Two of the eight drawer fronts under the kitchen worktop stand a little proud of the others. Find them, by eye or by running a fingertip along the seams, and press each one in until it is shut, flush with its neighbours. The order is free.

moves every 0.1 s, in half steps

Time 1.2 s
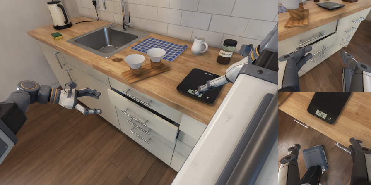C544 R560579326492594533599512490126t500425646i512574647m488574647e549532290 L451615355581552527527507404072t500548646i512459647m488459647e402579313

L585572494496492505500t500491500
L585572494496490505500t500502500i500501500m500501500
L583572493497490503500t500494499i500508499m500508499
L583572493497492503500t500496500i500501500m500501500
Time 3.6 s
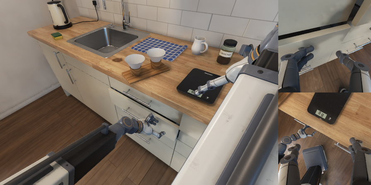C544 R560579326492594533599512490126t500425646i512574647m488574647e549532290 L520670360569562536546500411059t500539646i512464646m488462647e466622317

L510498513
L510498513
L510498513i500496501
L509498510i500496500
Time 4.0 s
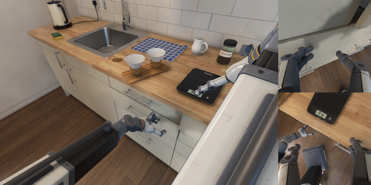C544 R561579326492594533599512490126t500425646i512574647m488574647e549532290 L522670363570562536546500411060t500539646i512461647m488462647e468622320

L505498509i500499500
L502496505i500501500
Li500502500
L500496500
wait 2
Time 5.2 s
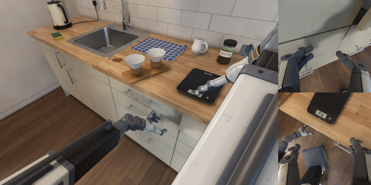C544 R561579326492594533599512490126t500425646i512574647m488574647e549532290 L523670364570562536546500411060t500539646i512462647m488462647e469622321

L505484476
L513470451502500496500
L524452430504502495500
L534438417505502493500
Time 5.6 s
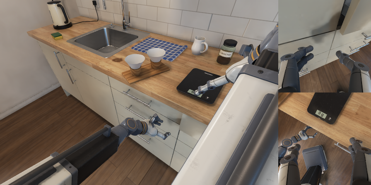C544 R561579326492594533599512490126t500425646i512574647m488574647e549532290 L527663353572559537546501411060t500539646i512462647m488462647e470618313

L543432416505500493500
L550430421503500493500
L558432429503500493500
L560434438
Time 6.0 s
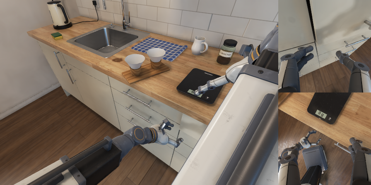C544 R561579326492594533599512490126t500425646i512574647m488574647e549532290 L538649337574555539546501411060t500539646i512462647m488462647e476608297

L554446453502500496500
L544460473502500496500
L534476492
L525488508
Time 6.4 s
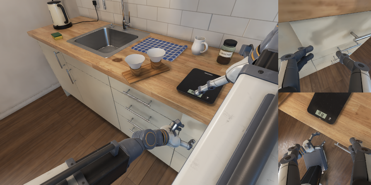C544 R561579326492594533599512490126t500425646i512574647m488574647e549532290 L546642333575554539546501411060t500539646i512462647m488462647e483602291

L517494516499500497500
L512498518
L510498517
L511498515
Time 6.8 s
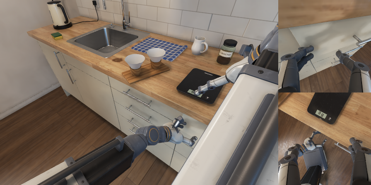C544 R560579326492594533599512490126t500425646i512574647m488574647e549532290 L549642336575553539546499411059t500539646i512464646m488462647e486602295

L514496514
L513496516i500498500
L512496513
L510498513i500497500
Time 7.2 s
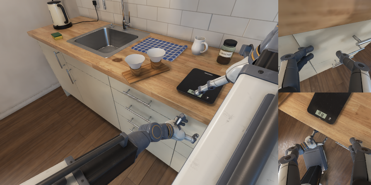C544 R561579326492594533599512490126t500425646i512574647m488574647e549532290 L552642339575553539546500411059t500539646i512463646m488462647e488603297

L509498510i500498500
L507498509i500499500
L507498509i500501500
L505498509
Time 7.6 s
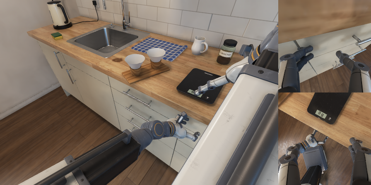C544 R561579326492594533599512490126t500425646i512574647m488574647e549532290 L553642341575553539546500411059t500539646i512463646m488462647e490603300

hold
Li500499501
hold
Li500498501
L499496497t500504500i500493501m500496500
L484494481t500512500i500483500m500487500
L467492458499502502500t500520500i500471499m500480500
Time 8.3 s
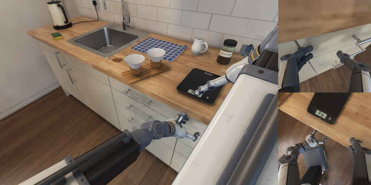C544 R561579326492594533599512490126t500425646i512574647m488574647e549532290 L552642340575553539546500411068t500543646i512458647m488458647e489602299

L445486434498500504500t500523500i500471499m500475500
L433480421496500505500t500524500i500480500m500475500
L428474416498500506500t500515500i500490500
L434474423i500495500
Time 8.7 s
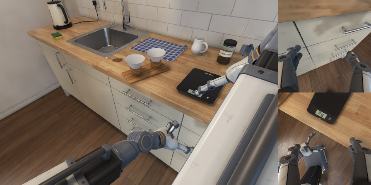C544 R561579326492594533599512490126t500425646i512574647m488574647e549532290 L542640328574556538546499411122t500569646i512430647m488431647e478597285

L447478439498500504500t500505499m500498499
L464484457t500503499
L481490477
hold
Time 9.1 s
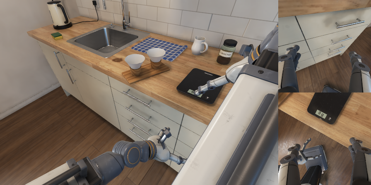C544 R561579326492594533599512490126t500425646i512574647m488574647e549532290 L532636316572557538547500412126t500575645i512426646m488426646e470593276

hold
hold
hold
hold
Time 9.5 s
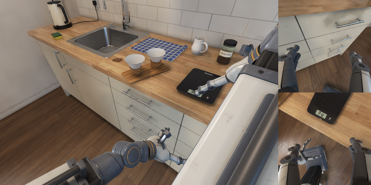C544 R561579326492594533599512490126t500425646i512574647m488574647e549532290 L532636316572558538547500411126t500575645i512426646m488426646e470593276

hold
hold
hold
hold
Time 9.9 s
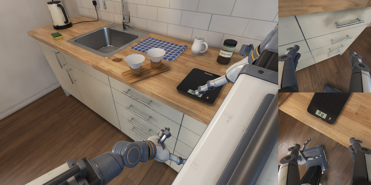C544 R561579326492594533599512490126t500425646i512574647m488574647e549532290 L532636316572558538546500411126t500575645i512426646m488426646e470593276

hold
hold
hold
hold
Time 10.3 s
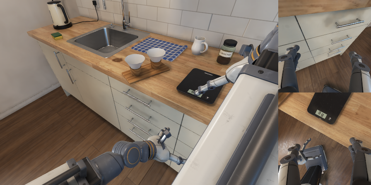C544 R561579326492594533599512490126t500425646i512574647m488574647e549532290 L532636316572558538546500411126t500575645i512426646m488426646e470593276

done
